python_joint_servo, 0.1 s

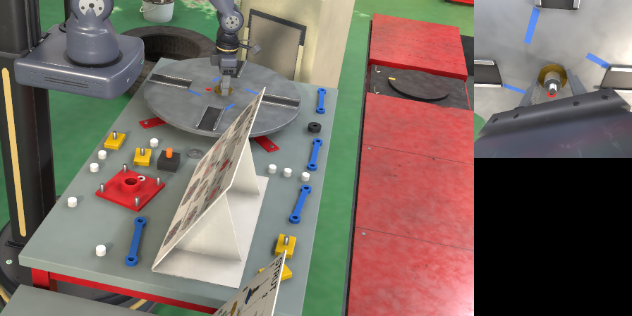R joints -21 49 104 0 28 2, 418 137 68, 0 0 -100, 33 -94 0, 54. Torso joints 584. Base. Camera 710 -1619 1011, -11 82 -56, 98 19 9
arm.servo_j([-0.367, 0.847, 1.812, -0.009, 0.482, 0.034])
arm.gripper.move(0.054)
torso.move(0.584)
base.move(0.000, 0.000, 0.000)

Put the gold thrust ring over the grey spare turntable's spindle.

arm.servo_j([-0.366, 0.859, 1.810, -0.009, 0.471, 0.034])
arm.gripper.move(0.044)
